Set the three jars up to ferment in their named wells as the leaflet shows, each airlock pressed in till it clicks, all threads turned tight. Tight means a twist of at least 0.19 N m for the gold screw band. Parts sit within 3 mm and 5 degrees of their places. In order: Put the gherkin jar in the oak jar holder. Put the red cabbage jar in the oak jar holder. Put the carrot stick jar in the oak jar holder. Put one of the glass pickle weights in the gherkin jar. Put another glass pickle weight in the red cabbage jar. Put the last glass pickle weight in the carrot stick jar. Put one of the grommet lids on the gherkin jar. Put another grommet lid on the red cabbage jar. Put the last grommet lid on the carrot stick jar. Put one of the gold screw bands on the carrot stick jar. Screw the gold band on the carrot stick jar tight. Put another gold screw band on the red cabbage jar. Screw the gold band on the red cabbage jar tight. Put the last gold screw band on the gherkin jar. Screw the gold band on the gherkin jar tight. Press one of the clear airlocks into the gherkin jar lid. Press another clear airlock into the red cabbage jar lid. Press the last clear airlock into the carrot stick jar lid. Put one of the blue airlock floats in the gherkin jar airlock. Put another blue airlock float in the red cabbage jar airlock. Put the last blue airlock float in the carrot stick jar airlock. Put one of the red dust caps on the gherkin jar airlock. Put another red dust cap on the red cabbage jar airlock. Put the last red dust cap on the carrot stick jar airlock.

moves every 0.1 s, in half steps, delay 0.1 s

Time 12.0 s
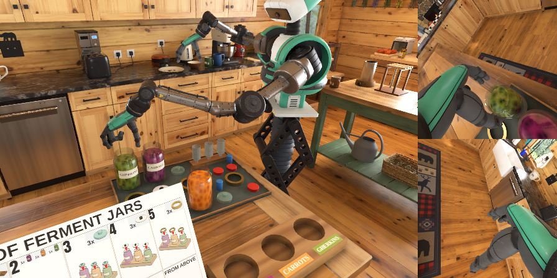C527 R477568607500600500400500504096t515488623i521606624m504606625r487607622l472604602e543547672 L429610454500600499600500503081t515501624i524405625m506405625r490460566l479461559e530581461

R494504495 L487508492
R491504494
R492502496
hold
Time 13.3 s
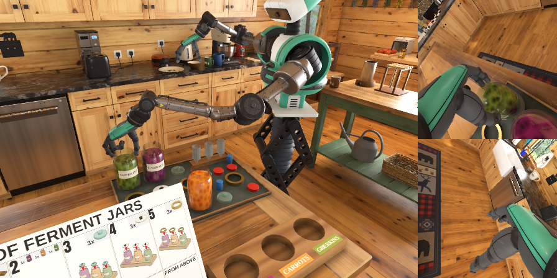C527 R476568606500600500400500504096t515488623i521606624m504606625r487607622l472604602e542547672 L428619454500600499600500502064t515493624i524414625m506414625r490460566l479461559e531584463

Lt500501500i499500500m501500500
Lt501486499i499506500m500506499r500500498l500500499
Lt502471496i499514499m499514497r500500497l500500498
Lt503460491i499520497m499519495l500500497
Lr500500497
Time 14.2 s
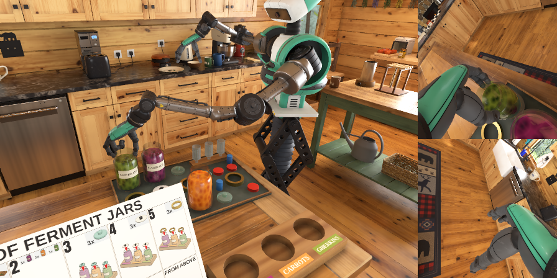C527 R476568606500600500400500504096t515488623i521606624m504606625r487607622l472604602e542547672 L428619454500600499600500503058t515489624i524417625m506416625r491460561l479460555e531584463

Lr500499497l500500498
hold
Ll500499498
L491502494r499499499
L491490494
L493474490
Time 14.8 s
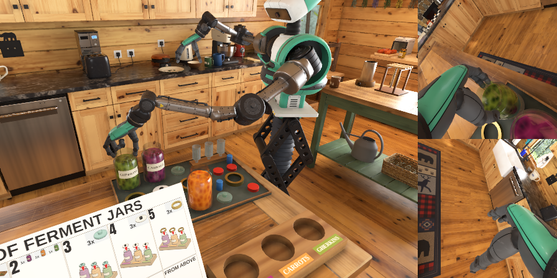C527 R476568606500600500400500504096t515488623i521606624m504606625r487607622l472604602e542547672 L428619454500600499600500503058t515489625i524417625m506416625r490459557l478459552e531584463

L502460476501496502500r500499499l500499499
L516454458501490502500
L533454441500488500500
L546460427502486499500
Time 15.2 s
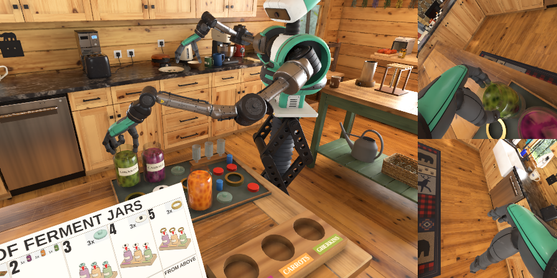C527 R476569606500600500400500504096t515488623i521606624m504606625r487607622l472604602e542547672 L431612449500600500600500507058t515490625i524417625m506417625r490458556l478458551e534583458

L556468417502486499500
L562474412500484500500
L567476411500484500500
L571480414502484499500
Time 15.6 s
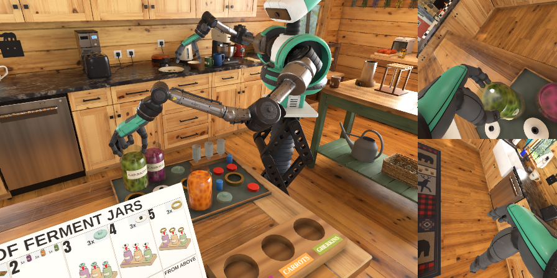C527 R476568606500600500400500504096t515488623i521606624m504606625r487607622l472604602e542547672 L443606435500600500599500516058t515490625i524417625m506417625r490458556l478458551e542584450

L574482418502484499500
L578484420502484499500
L582484422500484500500
L584484426500486500500
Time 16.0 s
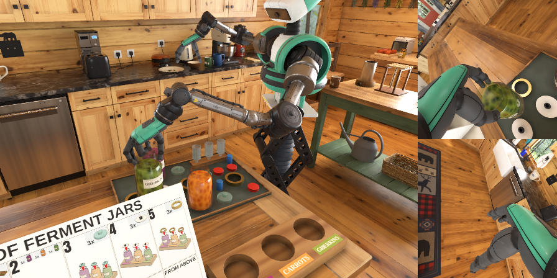C527 R476568606500600500400500504096t515488623i521606624m504606625r487607622l472604602e542547672 L461603417500600500596500528058t515490625i524417625m506417625r490458556l478458551e561583438

L585486433502486499500
L588486438502486499500
L595488443500486497500
L600488447499486498500
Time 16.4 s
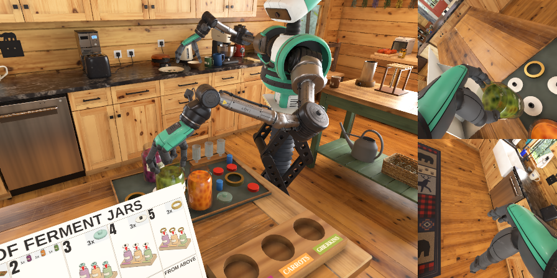C527 R476568606500600500400500504096t515488623i521606624m504606625r487607622l472604602e542547672 L478601406499600501593501536058t515490625i524417625m506417625r490458556l478458551e574582434

L604490449500486497500
L607492454500486497500
L609496460500486497500
L611498466500486497500
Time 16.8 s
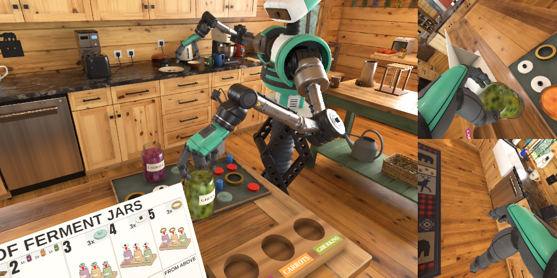C527 R476568606500600500400500504096t515488623i521606624m504606625r487607622l472604602e542547672 L502598396499600500589501546058t515490625i524417625m506417625r490458556l478458551e590590438

L611498473500488497500
L612496477500488497500
L611498483500488497500
L613500489500488497500
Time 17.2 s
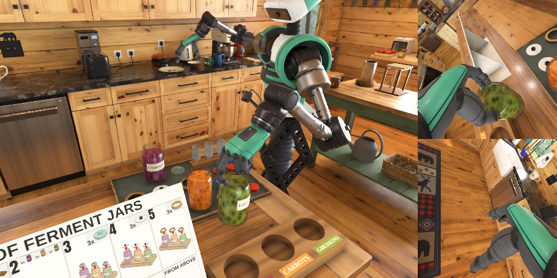C527 R476568606500600500400500504096t515488623i521606624m504606625r487607622l472604602e542547672 L522598391499600500585501553058t515490625i524417625m506417625r490458556l478458551e597596444

L614502493500488497500e561530549
L615502498502488499500
L613504502503488498500
L611506506503490498500
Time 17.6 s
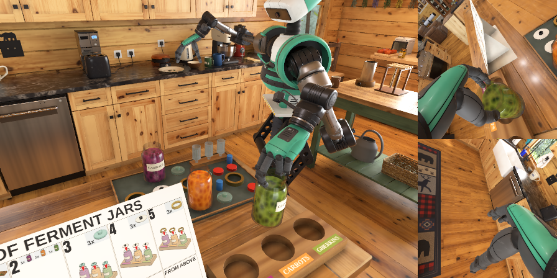C527 R476568606500600500400500504096t515488623i521606624m504606625r487607622l472604602e542547672 L546598390499600499580501560058t515490625i524417625m506417625r490458556l478458551e607602452

L600508508500490497500
L590510511500492497500
L573516511502494499500
L555520507502494499500
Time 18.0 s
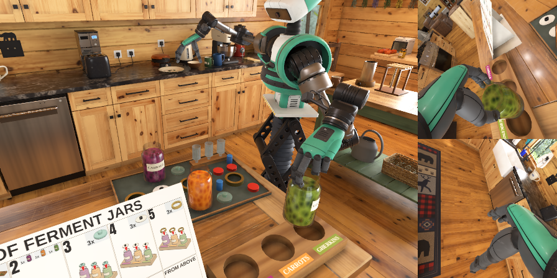C527 R476568606500600500400500504096t515488623i521606624m504606625r487607622l472604602e542547672 L569599393500600500576501565058t515490625i524417626m506417625r490458556l478458551e615606463

L530524503
L510526500t504460490r500499500
L497518500
hold
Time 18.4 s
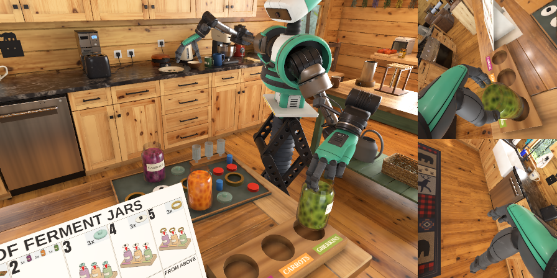C527 R477568606500600500400500504096t515488623i521606624m504606625r487607622l472604602e542547672 L575604394500600500574500567058t515490625i524417626m506417625r490457556l478458551e616608467

hold
hold
hold
hold
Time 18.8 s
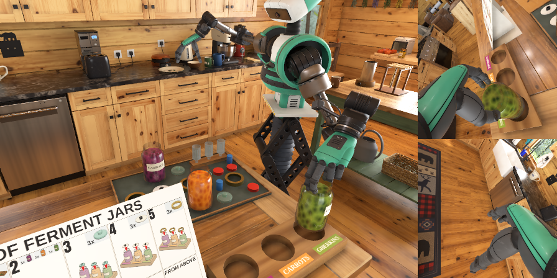C527 R476568606500600500400500504096t515488623i521606624m504606625r487607622l472604602e542547672 L575605394500600500574500567058t516490625i524417626m506417625r490457556l478458551e616608467

hold
L498496497
hold
hold
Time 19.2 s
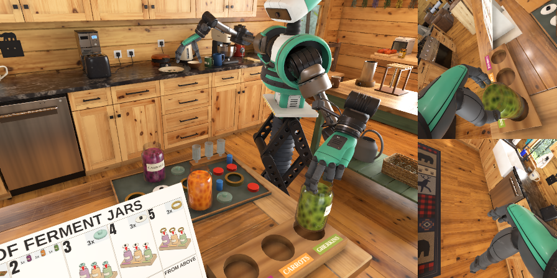C527 R476568606500600500400500504096t515488623i521606624m504606625r487607622l472604602e542547672 L575605394500600500574500567058t516490625i524417626m506417625r490457556l478458551e616608467

L497498500
hold
L498504501
L504516505
L504526505
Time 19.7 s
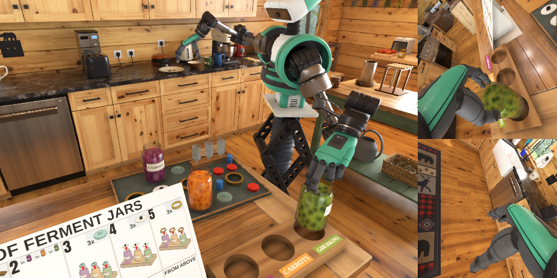C527 R476568606500600500400500504096t515488623i521606624m504606625r487607622l472604602e542547672 L575605394500600500574500567058t516490625i524417625m506417625r490457556l478458551e616608467

L501530502
L497528500
L497526500
L497524500
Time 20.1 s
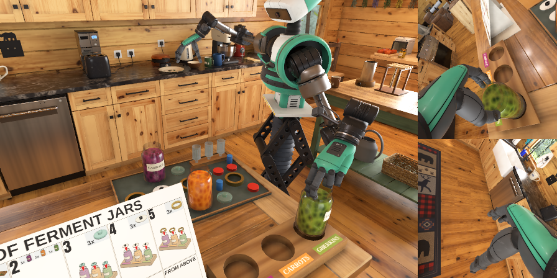C527 R477568606500600500400500504096t515488623i521606624m504606625r487607622l472604602e542547672 L576611394500600500574500567058t516490625i524417625m506417625r490457556l478458551e617611472

L497526500
L497524500
L497520500t502460490i499521497
L497516500
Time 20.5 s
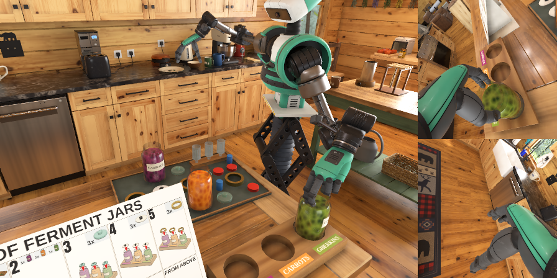C527 R476568606500600500400500504096t515488623i521606624m504606625r487607622l472604602e542547672 L576617394500600500574500567058t516490625i524417626m506417625r490457556l478458551e616612475

L497514500
L497510500
hold
hold
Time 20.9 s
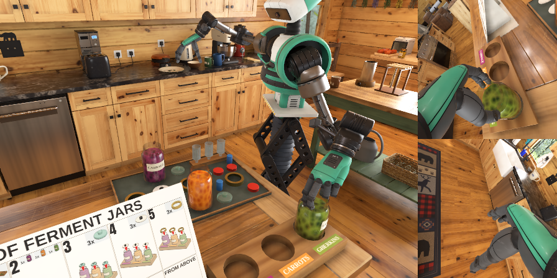C527 R476568606500600500400500504096t515488623i521606624m504606625r487607622l472604602e542547672 L575619395500600500574500567058t515490625i525417626m507417625r490457556l478458551e616613476

hold
L498512497t502469494i498516498m499515497
L498510497t500489500i499505500m500505500
Lt500501500i500499500m500499500
Lt500501500i500499500m500499500
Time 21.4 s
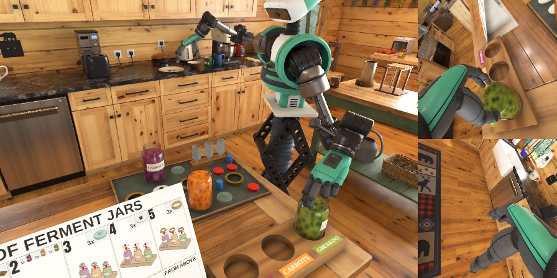C527 R476569607500600500400500504096t515488623i521606624m504606625r487607622l472604602e542547672 L575619395500600500575500567061t515491625i524416626m506415626r490457556l478458551e616613476

Lt500501500i500499500m500499500
Lt500502500i500498500m500498500
Lt500506499i500495500m500495500r500501501l500501501
L499500498t500510500i500489500m500490500r500500503l501503503
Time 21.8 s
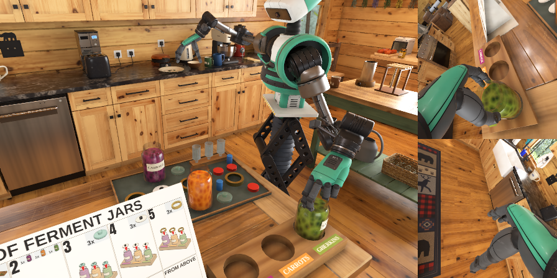C527 R476568606500600500400500504096t515488623i521606624m504606625r487607622l472604602e542547672 L576620395500600500574500567067t515494624i525412626m506412625r490457556l478458551e616613476

L496484498m500491500r500501504l501502505
L492468499500502500500t500504500i499496500m500496500l500501503
L471458511500510500500i499501500r500503504l500499504
L447456526502520499500t500499500r500502504l500500503
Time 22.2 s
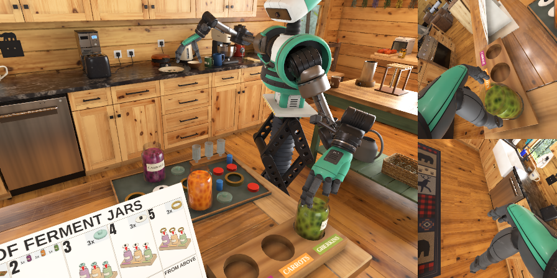C527 R476568606500600500400500504096t515488623i521606624m504606625r487607622l472604602e542547672 L575615395500600500575500566083t515502624i524404626m506404625r490458560l478460555e616612475

L422458540502528499500r500502503
L407462546502532499500r500500502l500500502
L401468551501530502500r500500502l500500501
L401472551501530502500e500486473
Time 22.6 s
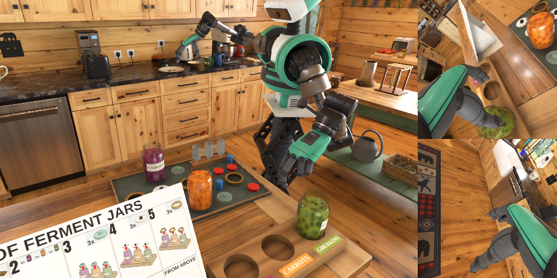C527 R477568606500600500400500504096t515488623i521606624m504606625r487607622l472604602e542547672 L559606404501600500587499550082t515502625i524405626m506405626r490460564l478460558e614610468

L401478551501528502500r500499501l501501501e508478470
L401482551503528500500e499480468
L399484552503526500500
L397484553501526502500
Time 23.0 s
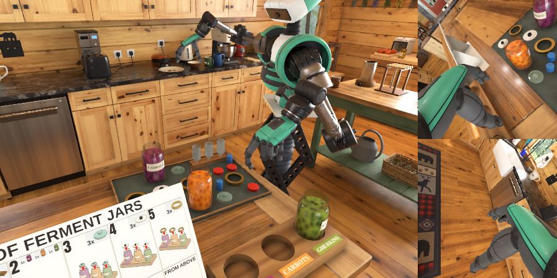C527 R477568606500600500400500504096t515488623i521606624m504606625r487607622l472604602e542547672 L540600415501600500595499531082t515501625i524405626m506405626r490460566l479461560e612606459

L396488554502524503500
L395492552502522503500
L395496552501522502500
L396498554501522502500
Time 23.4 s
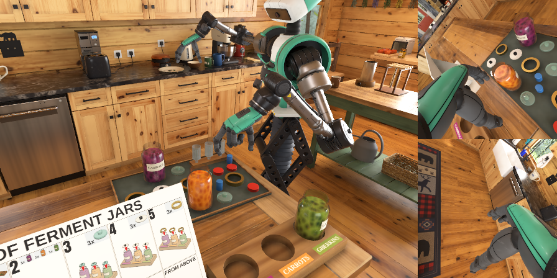C527 R476568606500600500400500504096t515488623i521606624m504606625r487607622l472604602e542547672 L519598427501600500599499515082t515501625i524405626m506405626r490460566l479461560e603601450

L396500554502520503500
L393502554502518503500
L391506555502516503500e450482479
L391510558502516503500e445484486
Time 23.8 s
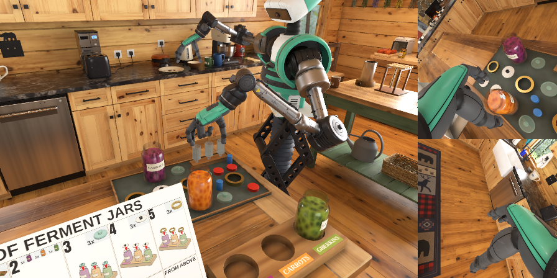C527 R477568606500600500400500504096t515488623i521606624m504606625r487607622l472604602e542547672 L496597440502600500600498500082t515501625i524405626m506405626r490460566l479461560e588593440

L391512558502516503500e443484490
L391514558501516504500e441482494
L391518558502514503500e437490502
L391522558504512505500
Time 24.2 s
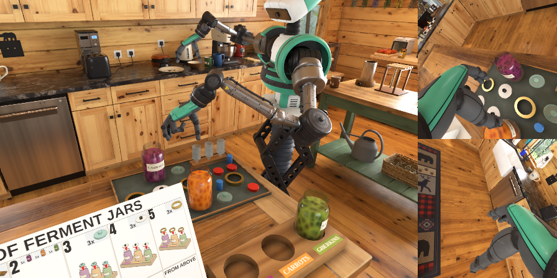C527 R476568606500600500400500504096t515488623i521606624m504606625r487607622l472604602e542547672 L479600450502600499600498490082t515501625i524405626m506405626r490460566l479461560e576587437

L393528556504510505500
L396532554502508503500
L408534547501506502500
L424536538501506504500
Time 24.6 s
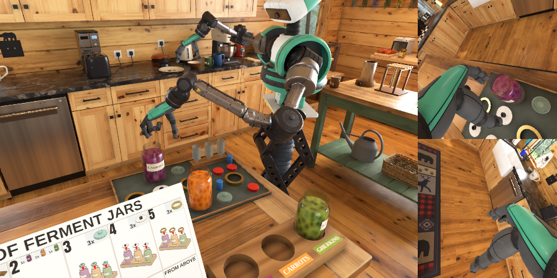C527 R476568606500600500400500504096t515488623i521606624m504606625r487607622l472604602e542547672 L459604461502600500599498483082t515501625i524405626m506405626r490460566l479461560e557588443

L449538522
L473536507
L489526498501500502500
hold
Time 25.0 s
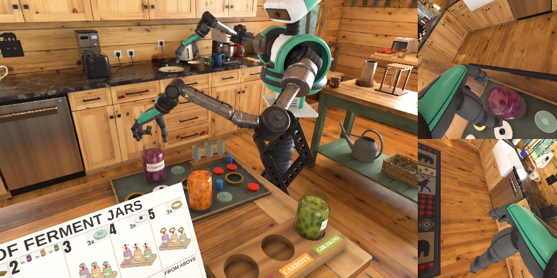C527 R477568606500600500400500504096t515488623i521606624m504606625r487607622l472604602e542547672 L451611466500600500598500481082t515501625i524405626m506405626r490460566l479461560e549591450

hold
hold
hold
hold
L492504496
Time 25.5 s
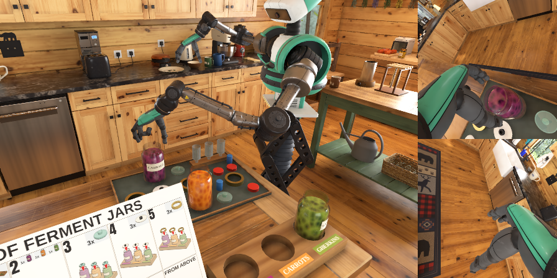C527 R476568606500600500400500504096t515488623i521606624m504606625r487607622l472604602e542547672 L451611466500600500598500481082t515501625i524405626m506405626r490460566l479461560e549591450

hold
hold
hold
L494514495t500496500i500504500m500505500
L494526495
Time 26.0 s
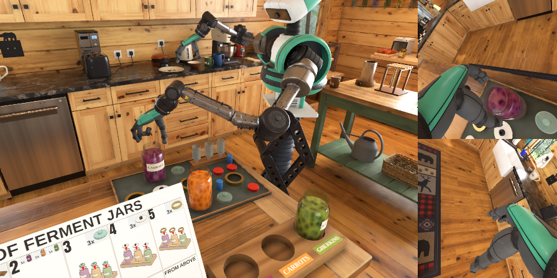C527 R476568606500600500400500504096t515488623i521606624m504606625r487607622l472604602e542547672 L450612466500600500598500481079t515500625i524406626m506406626r490460566l479461560e549591450

L494538495t500496500i500504500m500505500
L494540495t500496500i500504500m500505500
L495532496t500496500i500504500m500505500
L495518496t500496500i500504500m500505500
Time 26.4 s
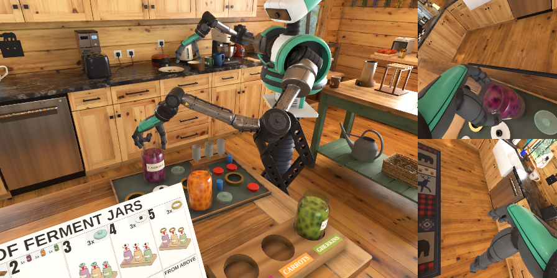C527 R476568606500600500400500504096t515488623i521606624m504606625r487607622l472604602e542547672 L450618466500600500598500481069t515496625i524411626m506412626r490460566l479461560e550593450

Lt500496500i500504500m500505500
Lt500496500i500504500m500505500
Lt500496500i500504500m500500499
Lt500499500i500500499m500501500
Lt501485499i500506500m500508499r500500499l500500499
Lt502471496i499514499m500516497r500500497l500500497
Lt503461491i498519498m499521495
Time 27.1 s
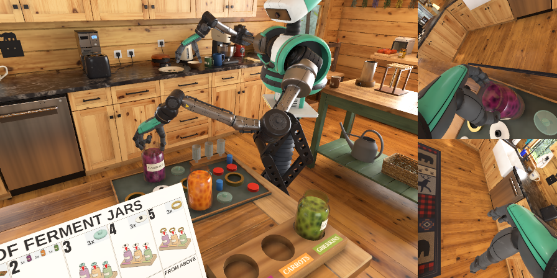C527 R476568606500600500400500504096t515488623i521606624m504606625r487607622l472604602e542547672 L450619466500600500598500481060t515490625i524416625m506416625r490460565l479461559e551593451

Lr500500497l501500497
Lt503461490i498521497m499522494r500500497
Ll501499498
Lt503461490r500500497l500500498
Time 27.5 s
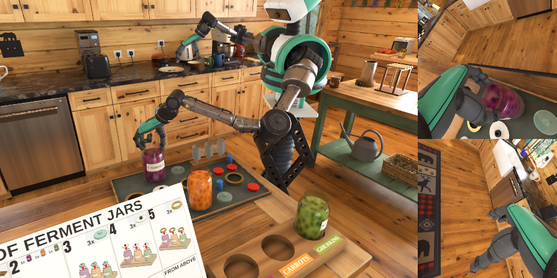C527 R476568606500600500400500504096t515488623i521606624m504606625r487607622l472604602e542547672 L450619466500600500598500481058t515489624i524417625m506416625r491460561l479460555e551593451

L494502495
L492490493500498500500r499500497l500500498
L491476487500496500500
L488468467500490500500
L487466445501482502500t502461490r500499499l500499499
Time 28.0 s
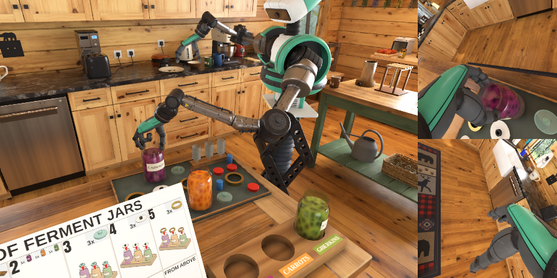C527 R476568606500600500400500504096t515488623i521606624m504606625r487607622l472604602e542547672 L450618465501600500598499482058t516489625i524417625m505417625r490460558l479460553e550593450

L489466424501476502500
L491470407500474500500
L502472394500472500500m501522494r500499499l500499499
L513478389500470500500
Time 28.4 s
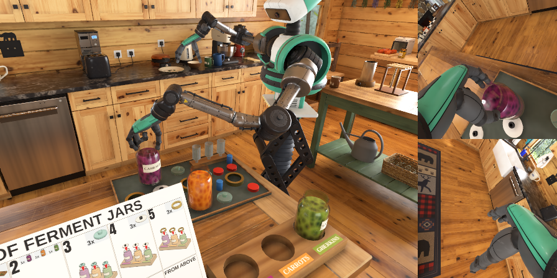C527 R476568606500600500400500504096t515488623i521606624m504606625r487607622l472604602e542547672 L449611451500600501600500497058t516489625i523417625m505417625r490459557l478459552e549589448

L530478389498470501500
L545480395498470501500r500498499
L561480403500470500500
L569480412500472500500
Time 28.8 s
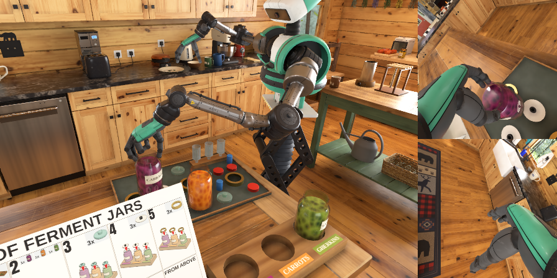C527 R476568606500600500400500504096t515488623i521606624m504606625r487607622l472604602e542547672 L457607427499600500598501521058t515490625i524417625m507417625r490457556l478459551e559585440

L577482419499472498500
L580484426499474498500e598490471
L584484431500476497500
L589484432500476497500
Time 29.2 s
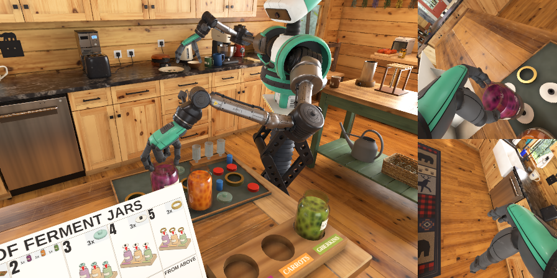C527 R476568606500600500400500504096t515488623i521606624m504606625r487607622l472604602e542547672 L474604412499600500592501539058t515490625i524417625m507417625r490457556l478459551e574583435

L595486433500476497500
L596490432500476497500
L595492430500476497500
L591492428500478497500
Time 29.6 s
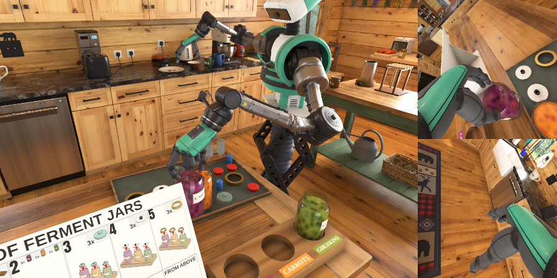C527 R476568606500600500400500504096t515488623i521606624m504606625r487607622l472604602e542547672 L491601400499600500585501552058t515490625i524417625m507417625r490457556l478459551e584586435

L588492423500478497500
L581494418499480498500
L571496411498480497500e533506508
L560500406500482497500e524494499
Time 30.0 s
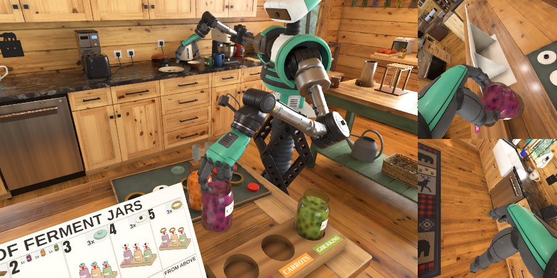C527 R476568606500600500400500504096t515488623i521606624m504606625r487607622l472604602e542547672 L510600385499600500576501565058t515490625i524417625m507417625r490457556l478459551e591590438

L545500405500484497500
L529506414499486498500
L513516433499490498500
L503528453500492500500
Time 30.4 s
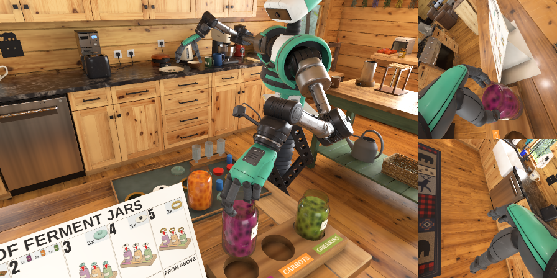C527 R476568606500600500400500504096t515488623i521606624m504606625r487607622l472604602e542547672 L521601365500600500567500574058t515490625i524417625m507417625r490457556l478459551e591585435

L497532475
L496528491
L496518498
hold
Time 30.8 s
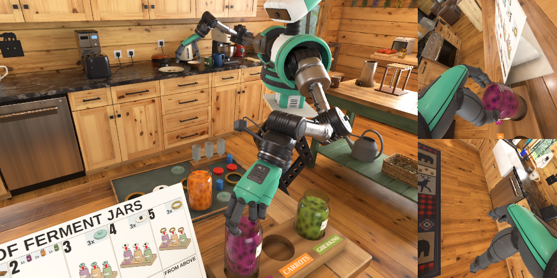C527 R476568606500600500400500504096t515488623i521606624m504606625r487607622l472604602e542547672 L522607361500600501566500576058t515490625i524417625m507417625r490457556l478459551e590586435

hold
hold
hold
L494498499
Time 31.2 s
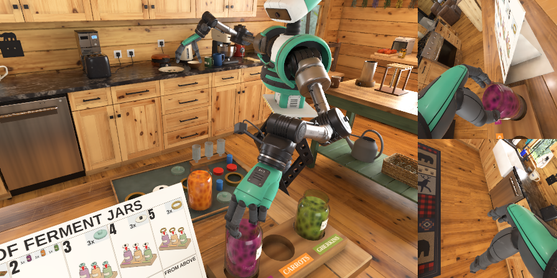C527 R476568606500600500400500504096t515488623i521606624m504606625r487607622l472604602e542547672 L522607361500600501566500576058t515490625i524417625m507417625r490457556l478459551e590586436

L494498502
hold
hold
hold
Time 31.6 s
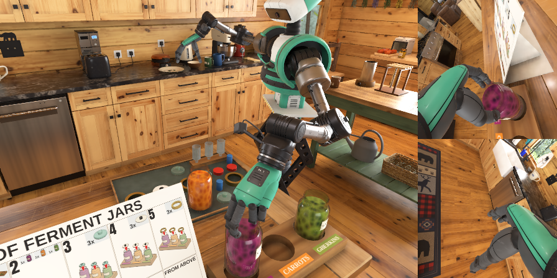C527 R476568606500600500400500504096t515488623i521606624m504606625r487607622l472604602e542547672 L522607361500600501566500576058t515490625i524417625m507417625r490457556l478459551e590586436

L496510498
L496522498
L496528498
L496524498
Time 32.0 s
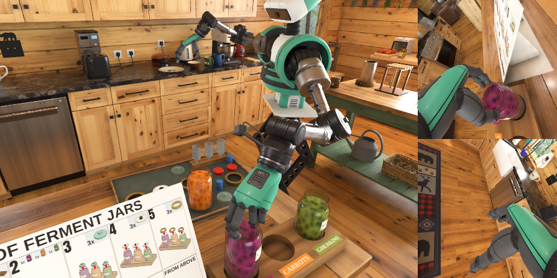C527 R476568606500600500400500504096t515488623i521606624m504606625r487607622l472604602e542547672 L522609361500600501566500575058t515490625i524417625m507417625r490457556l478459551e590587436

L496524498
L494526499
L494524499
L494520499
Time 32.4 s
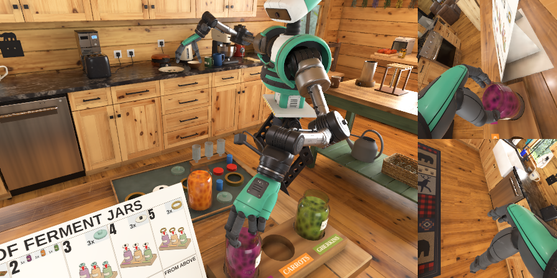C527 R476568606500600500400500504096t515488623i521606624m504606625r487607622l472604602e542547672 L522615361500600501566500575058t515490625i524417625m507417625r490457556l478459551e590589437

L494514499
L494512499
hold
hold
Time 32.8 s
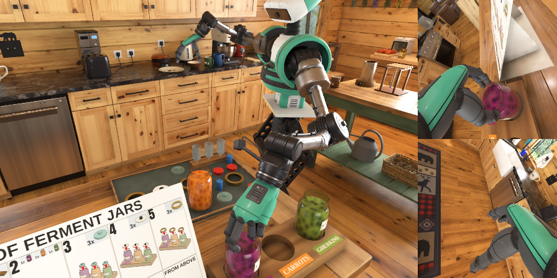C527 R476568606500600500400500504096t515488623i521606624m504606625r487607622l472604602e542547672 L522618361500600500566500575058t515490624i524417625m507417625r490457556l478459551e590590438

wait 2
L496510498t502479497i499510499m499511498
Lt501500500i500500501m500501500
Lt500501500i500499500m500499500
Lt500501500i500499500m500499500
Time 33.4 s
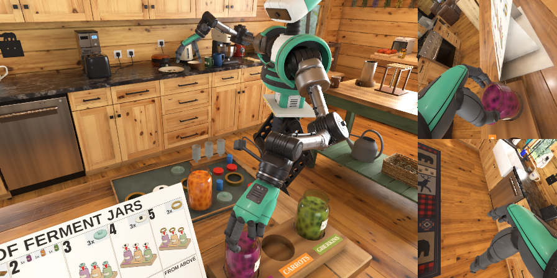C527 R477568606500600500400500504096t515488623i521606624m504606625r487607622l472604602e542547672 L522618361499600500566500575061t515491624i524416626m506415625r490457556l478459551e590590438

Lt500501500i500499500m500499500
Lt500502500i500498500m500498500
Lt500508500i500492500m500492500r500502504l500500502
L493502498t500510500i500488500m500487500l500501503
